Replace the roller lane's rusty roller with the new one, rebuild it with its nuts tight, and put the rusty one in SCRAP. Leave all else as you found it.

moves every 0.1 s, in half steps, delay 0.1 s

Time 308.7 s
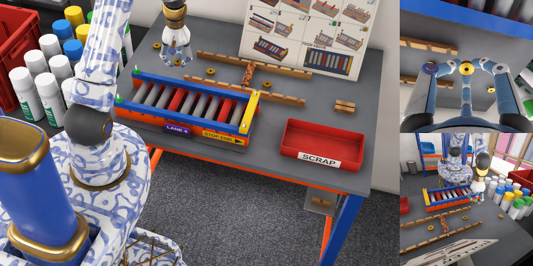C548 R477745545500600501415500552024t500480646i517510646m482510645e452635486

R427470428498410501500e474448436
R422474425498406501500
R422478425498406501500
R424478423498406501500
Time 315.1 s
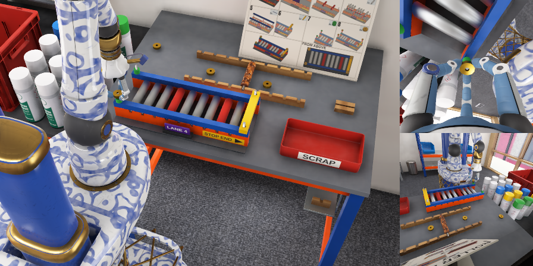C548 R435740503499600501468500405024t500481646i518510646m483511646e437615451

R499502503499614498500
R498502501499614498500
R498500501500614500500
R498500501502614499500t501507496i486495493m508494495
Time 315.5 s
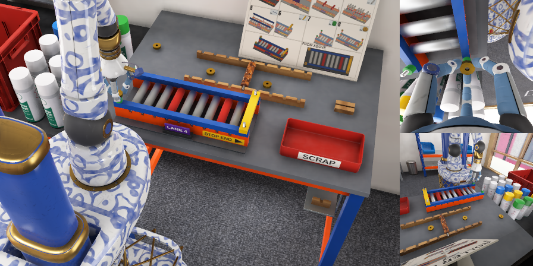C548 R435740503500600500417500444023t500481646i519510647m484511646e436615452

R499502503502616499500
R499502503500616500500
R499500503500614500500t501509496i486496494m507495496
R499500503500616500500
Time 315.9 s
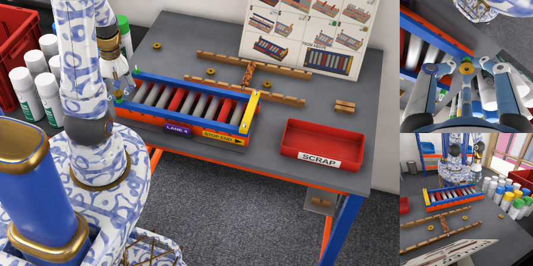C548 R435741503500600500406500534024t500480646i518509646m484510645e435615452

R499500503502616499500
R499500503502616499500t501509497i485496494
R499500503500614500500
R499500503500616500500
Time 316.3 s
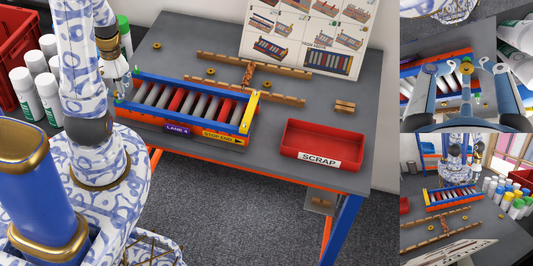C548 R435741503500600500463500593024t500480646i517509646m483509645e434615452

R499500503502616499500
R499500503502616499500
R501500504502614499500t501509496i488494494
R501500504500616500500
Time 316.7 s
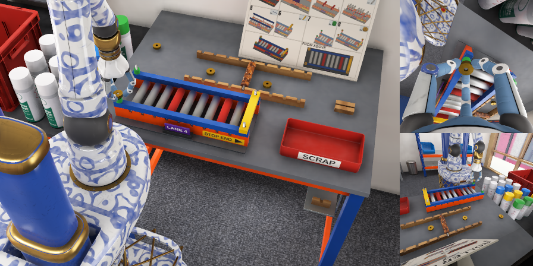C548 R435741503500600500545500589024t500480646i516510646m482509645e433615452

R499500503500616500500
R501500502501616497500
R501500502501616497500
R501500502502616499500t501509496i489493494m511497496
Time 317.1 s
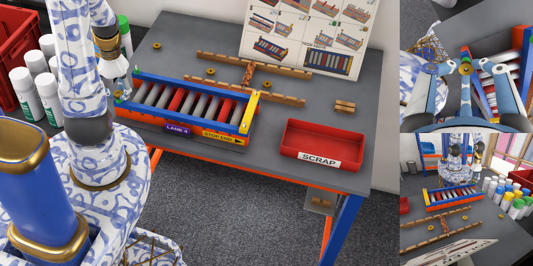C548 R435741503500600500593500536024t500480646i516510646m481509645e432615452

R501500502502614499500
R499500503502616499500
R501500502500616500500
R501500502500614500500t501508497i490493495m511496496
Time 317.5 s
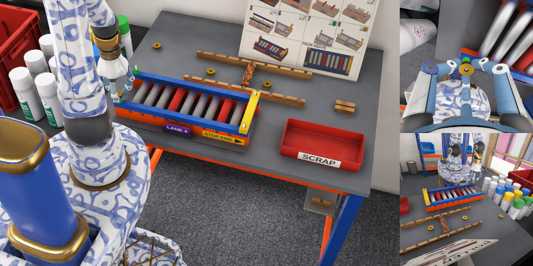C548 R435741503500600500583500445024t500481646i516510646m481510646e430615452

R501500502499614498500
R500500500499610498500
R500500500499582498500t501507497i488492494m511495495e484502501
R500502500500552500500
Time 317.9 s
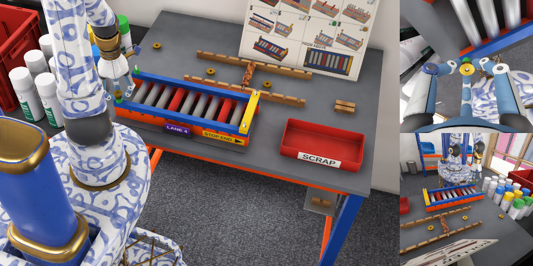C548 R435741503500600500515500401024t500481646i517511646m482511646e429615452

R500502500500540500500
R500500500500536500500t501507497i489493495
R498500501501536497500
R500502500501536497500
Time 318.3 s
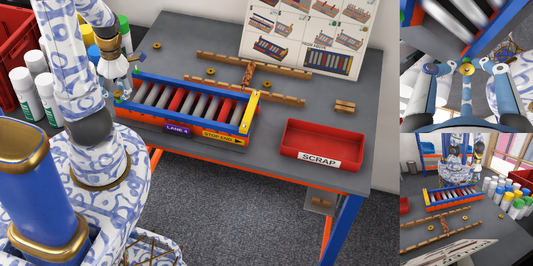C548 R435741503499600500481500402024t500481646i517510646m483511645e422616453

R499502498499550498500t501507497i488493494
R501502497498572501500
R500500500500576500500t501508497i486493493m509495496e332586534
R499500503502548499500e381570525
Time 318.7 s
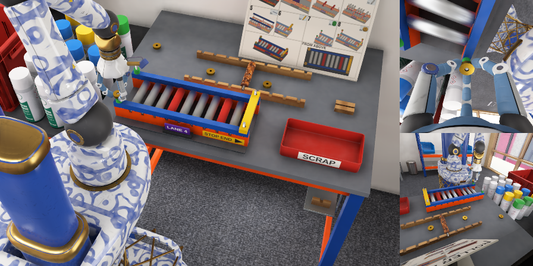C548 R435741503500600499452499412024t500481646i518510646m483511645e401622455

hold
Rt501508497i486494494
hold
Rt501505498i491495496m506496497
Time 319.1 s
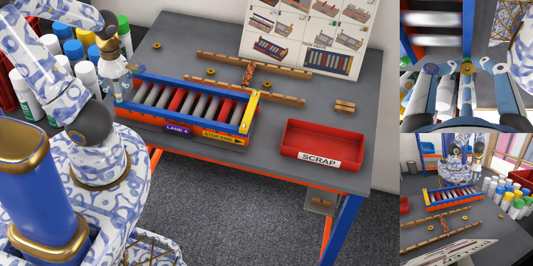C548 R435741503501600500429501430024t500481646i518510646m484511645e386630458

R499502498498490501500t500501499i497499499m502499499e497504502
R499502498498480501500t500499500i501500500m499500500e494506502
R499500498500464500500t500499500i501501500m499501500e497502499
R499500498500444500500t500498500i501501500m499502500
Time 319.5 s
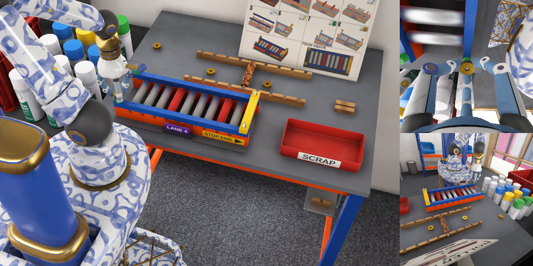C548 R435741503500600500432500427025t500480646i519510647m483511645e386631458

R500498500501418502500t500498500i502501500m498502500
R500496500499396503500t500494500i504502500m495502500
R502496499500388500500i505502499e573456482
R500498500500388500500i503502500m496501501
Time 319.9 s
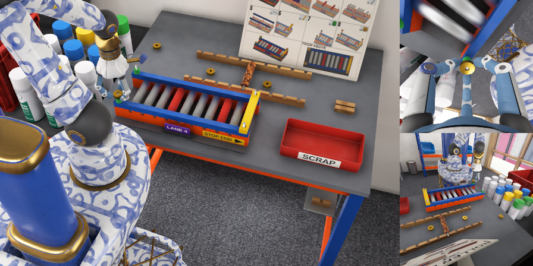C548 R435740503500600500485500401032t500477646i522513647m480513646e393626456

R500498500500388500500t500498500i501501500
R501498502500386500500
R500498500501384502500
R500498500501388502500
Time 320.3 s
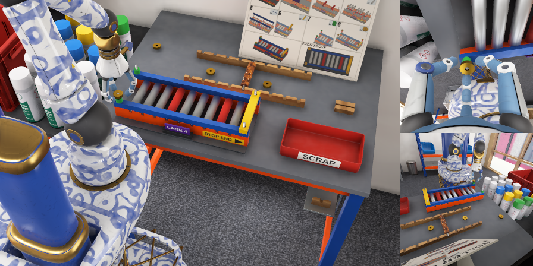C548 R435740503501600500564499423040t500473646i525514647m476514646e407619454

R500500500500388500500
R500500500500386500500
R500498500498386501500
R501498502498386501500
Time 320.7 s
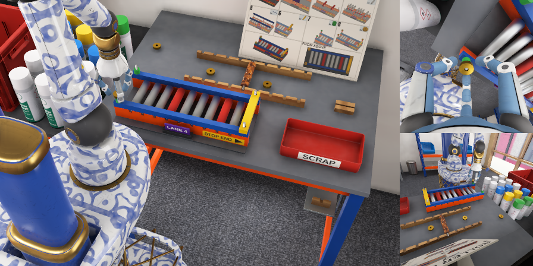C548 R434740503501600500600499496040t500472646i524514647m476514646e417616452

R501500502498386501500
R500500500499386503500
R502498499501386502500
R500498500501386502500
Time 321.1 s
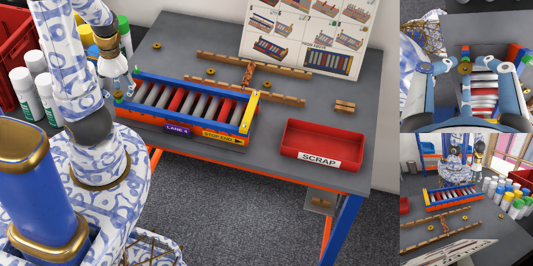C548 R435740503500600500569500572040t500472646i524514647m476514646e422615452

R500500500498386501500
R500500500498388501500
R500500500500386500500
R500500500500384500500
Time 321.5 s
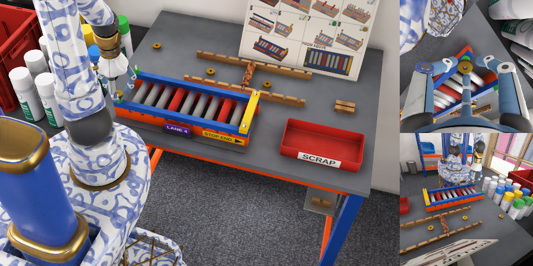C548 R435740503500600500493500600040t500472646i524514647m476514646e425615452

R500500500498386501500e502500499
R500498500498388501500
R500498500501388502500
R500500500501386502500
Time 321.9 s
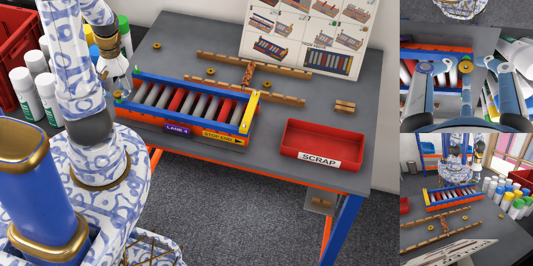C548 R435740503500600499420501561040t500472646i524514647m476514646e427615452

R500500500500384500500
R500500500500386500500
R500498500498386501500
R500500500498386501500
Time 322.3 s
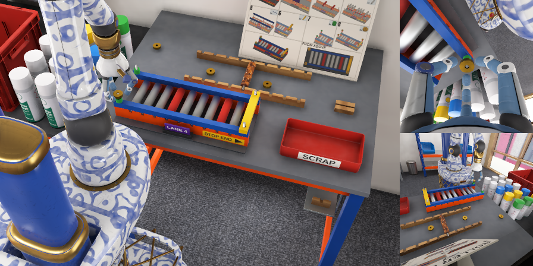C548 R434740503500600500400500491040t500472646i524514647m476514646e428615451

R500502500500384500500
R502502499501394502500
R500500500501426502500
R500500500500456500500
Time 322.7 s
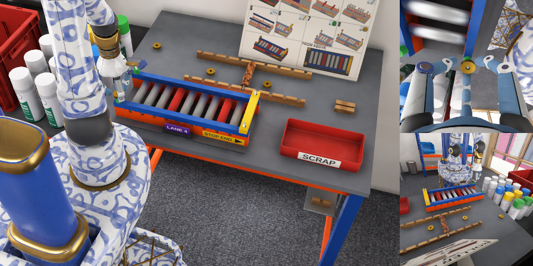C548 R435740503501600500440500420040t500472646i524514647m476514646e430615452

R500500500500468500500
R500500500500472500500
R500502500500472500500
R502502499500472500500e524500503
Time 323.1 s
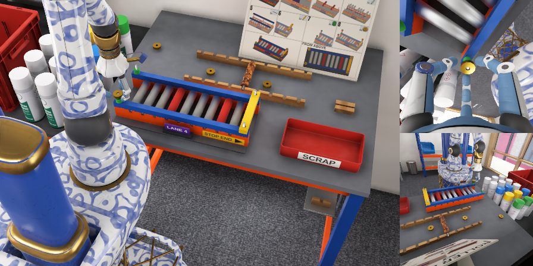C548 R435740503500600500474500404040t500472646i524514647m476514646e430615452

R502502499500474500500e542500501
R503500501500476500500e542500498
R498498501501484502500
hold
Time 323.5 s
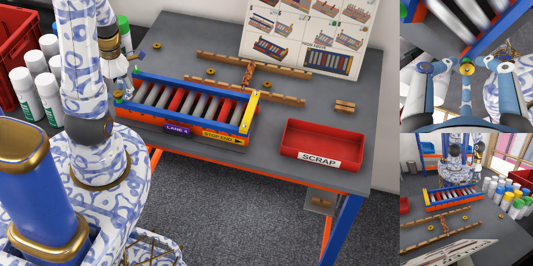C548 R435741503501600500493500400040t500472646i524514647m476514646e437615452

hold
hold
Rt500502500i498499500m502499500
Rt500504500i496497500m504497500
hold
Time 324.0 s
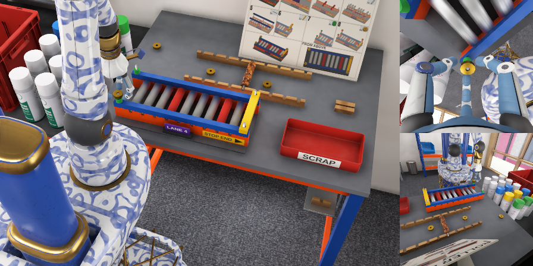C548 R435740503500600500496500400039t500473646i524514647m477514646e437615452

Rt500504500i496497500m504497500
Rt500504500i496498500m504498500
Rt500504500i496498500
Rt500501500i497499499m503499499
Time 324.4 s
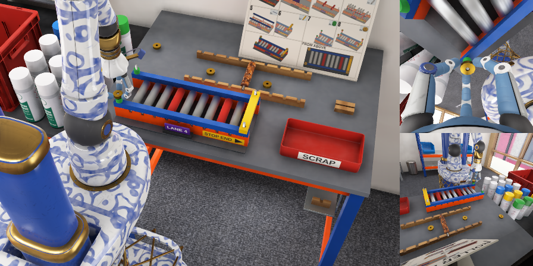C548 R435740503500600500496500400028t500478646i520511647m481511647e437615452

Rt500503499i493496497m507496497
R500500500500508500500t500506497i489494494m511494494
R500500500500548500500t500507497i488493494m512493494
R500500500499592498500i488494494
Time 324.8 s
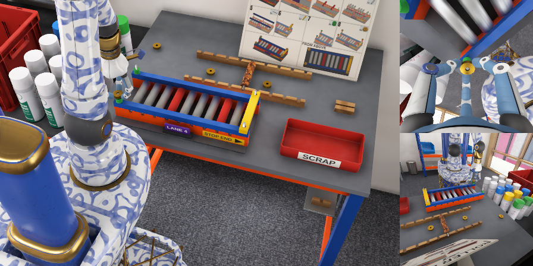C548 R435740503500600500494500400024t500481646i519510646m482510646e437615452

R501500502499614498500i488496495
R500500500500620500500t500505497m510494495
R498500501502618499500
R498500501501618497500i487496494
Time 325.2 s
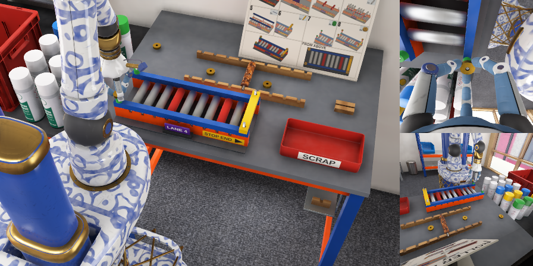C548 R435741503500600500435500424024t500481645i519509646m483510646e436615452

R498498501499620498500
R499498503500620500500
R499500503502620499500
R499500503502620499500
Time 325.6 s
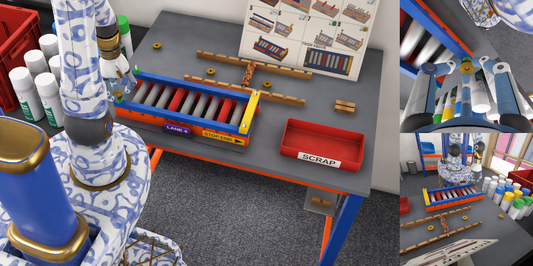C548 R435741503500600500401500513024t500480645i519508646m484509645e435615452

R499498503500618500500t500507497i487498495m508496496
R499498503500618500500
R499500503502618499500
R498500504502618499500
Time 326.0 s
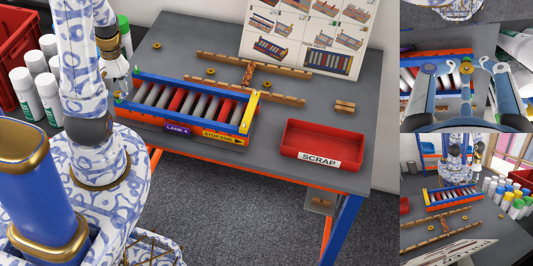C548 R435741503500600499447501585024t500479645i519508646m483508645e434615452

R498500504500618500500
R499500503500620500500
R499498503502620499500t500508497i490499496m511497496
R499498503502620499500
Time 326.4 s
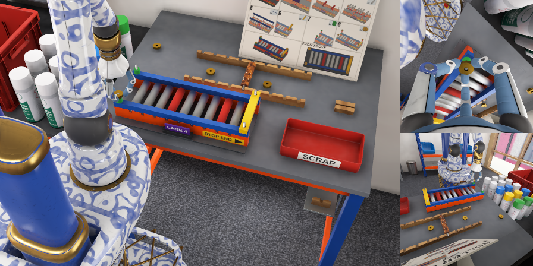C548 R435741503500600499520501598024t500479645i517508645m482507646e433615452

R501500504502620499500
R501500504499620498500
R499500503500620500500
R501500502502622499500
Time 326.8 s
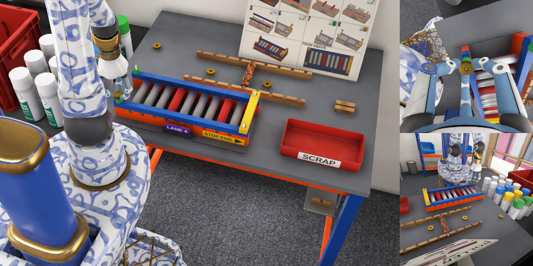C548 R434741503500600499593500538024t500480645i517509645m481508646e431615452

R501500502502620499500i491496496m513496494
R501500502501620497500
R501500502499618498500
R501500502500620500500
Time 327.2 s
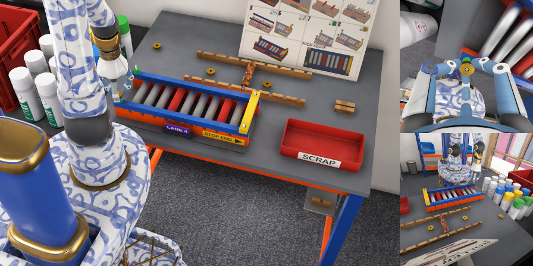C548 R434741503500600500593500462024t500481645i517509646m482509646e430615452

R500500500502620499500
R502500499501614497500
R502500499499586498500
R502500499500556500500
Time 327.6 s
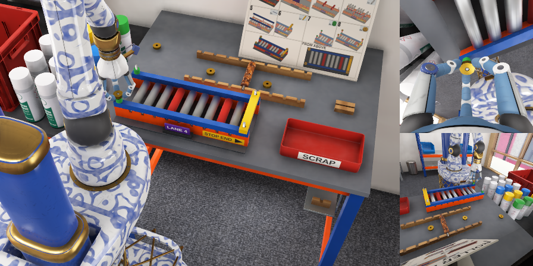C548 R434741503500600500520500402024t500481645i518509646m483509646e429615452

R499500498500540500500
R499500498500536500500t500505498i490497496m509496496
R499500498499536498500i488497495m510495495
R501500497499538498500t500506498
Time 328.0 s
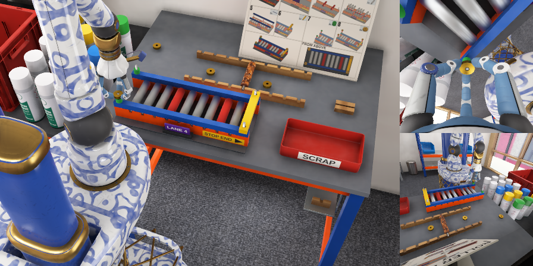C548 R434741503500600500488500401024t500481645i519509646m483509645e423615453

R501502497499552498500
R501502497500574500500
R499500498500580500500e330584531
R498500501502550499500e378570522
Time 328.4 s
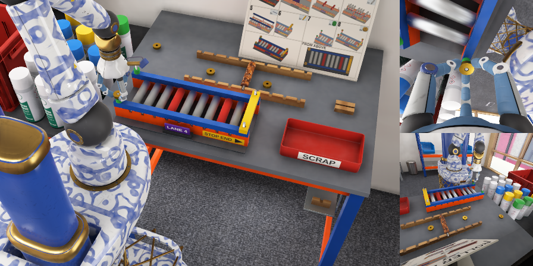C548 R435741503500600499454499411024t500480645i518509645m482508645e403621455

Rt500507497i490498496
hold
R498500501498500501500
R497500499t500505498i490498496m508497497
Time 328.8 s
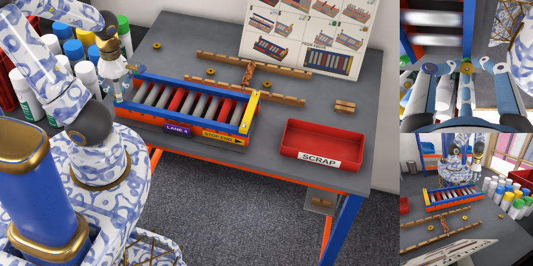C548 R435741503501600500430501429024t500480645i518509646m483509645e387630457

Rt500504499i491498497m506498498
R499500498500498500500t500503498i493499497m505498498
R500500500500490500500t500501499i498500499m502499499e497502502
R502500499500480500500t500500499i501500500m500500499e493506504
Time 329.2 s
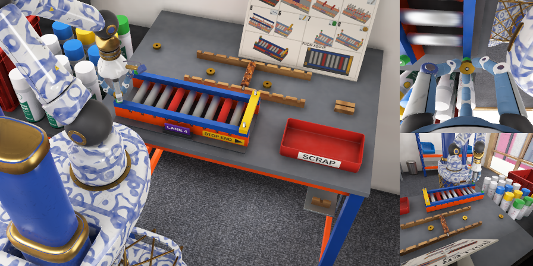C548 R435741503500600500430500429024t500480645i519509646m483509646e387630457

R502500499500464500500t500499500i501501500m499501500e498502501
R502500499500444500500t500498500i502501500m499501500
R502498499498416501500t500497500i502501500m499502500
R502496499498392501500t500496500i503501500m498503500
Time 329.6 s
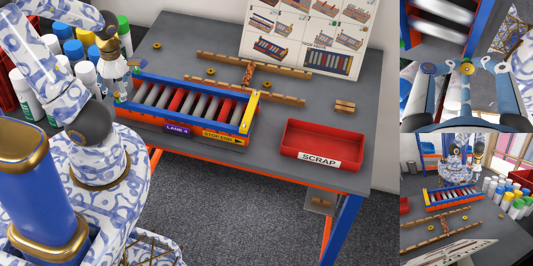C548 R435741503501600500458500409029t500478645i521511646m480510646e388629457

R500496500501380502500m498502499e579454481
R500496500501378502500t500498501i502501500m498502500
R500498500500380500500t500498501i501502500m498501501
R498498501500380500500t500498501m498501501
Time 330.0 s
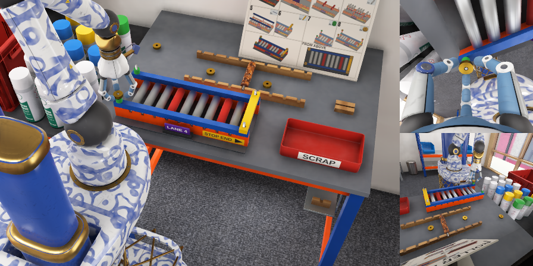C548 R435740503500600500532500405035t500475645i523512646m478512645e403621454

R498498501501378502500m498501501
R501498502501380502500
R500500500500380500500t500499500
R500500500498380501500
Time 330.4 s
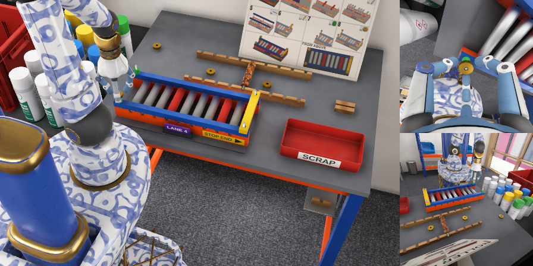C548 R435740503500600500597500477038t500473646i524513646m476513646e415617453

R500500500498380501500
R501500502501380502500
R500498500501380502500
R500498500498378501500
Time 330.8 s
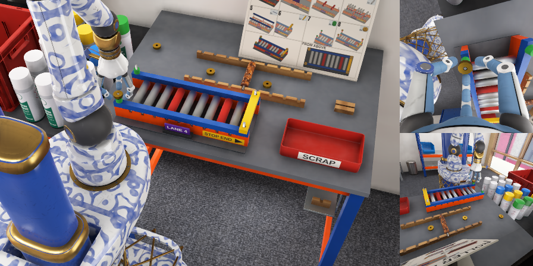C548 R435740503500600500586500552039t500472646i524513646m476513647e421615452

R500500500498378501500
R498500501498380501500
R500500500500380500500
R500500500501380502500
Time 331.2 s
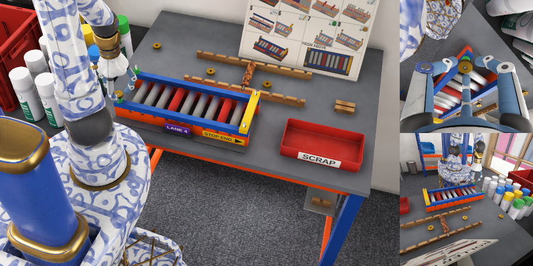C548 R435740503500600500501500600039t500472646i524513646m476513647e425615452

R500500500499380503500
R500498500498378501500e503500501
R500498500500380500500
R500500500500378500500
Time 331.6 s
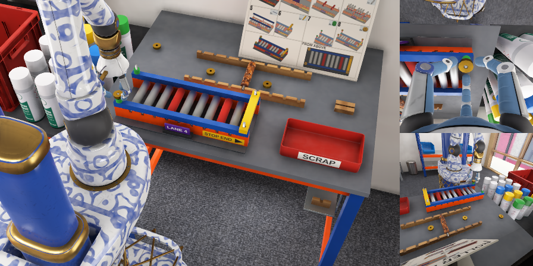C548 R435740503500600500431500572039t500472646i524513646m476513647e427615452

R500500500500380500500
R500500500498380501500
R500500500498380501500
R500500500501378502500
